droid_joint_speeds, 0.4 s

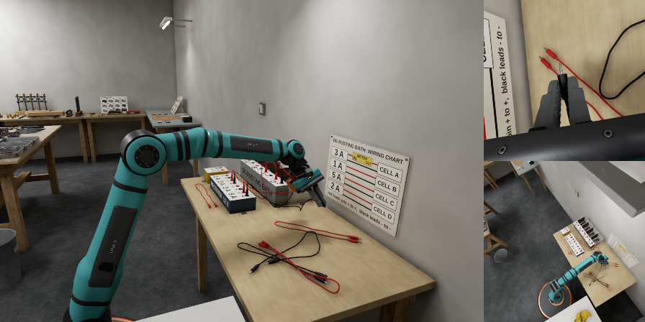R joints 5 17 85 -34 61 -72, 889 -178 151, 30 -51 -80, -92 7 -39, 11. Camera 77 -890 619, 51 81 -28, 85 -53 1

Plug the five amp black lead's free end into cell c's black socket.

[-0.34, -0.05, -0.15, -0.30, 0.05, 1.55, 1.00]
